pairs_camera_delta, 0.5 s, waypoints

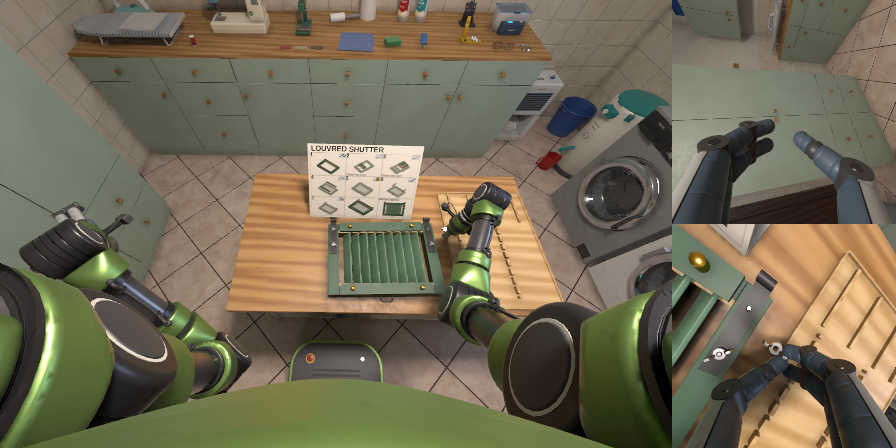R 420 22 947, 14 21 97, 73 -68 4, 0, tips 0 -4 145, 12 7 147, -12 5 145. L -583 -12 592, -71 -44 55, 16 66 74, 20, tips 0 19 146, 12 -18 147, -12 -18 147. Base. Camera 931, 0 -49 -87

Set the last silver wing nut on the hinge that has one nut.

R: position x=-48 y=-11 z=+20 rotation rx=-8.3 ry=+3.0 rz=+26.0 thumb thumb_x=+0 thumb_y=+6 thumb_z=-3 index index_x=+0 index_y=-9 index_z=-4 middle middle_x=+0 middle_y=-2 middle_z=-1 | L: position x=+0 y=+0 z=+0 grip=-1 thumb thumb_x=+0 thumb_y=+0 thumb_z=+0 index index_x=+0 index_y=+0 index_z=+0 middle middle_x=+0 middle_y=+0 middle_z=+0 | base forward=+0 left=+0 turn_left=+0.0
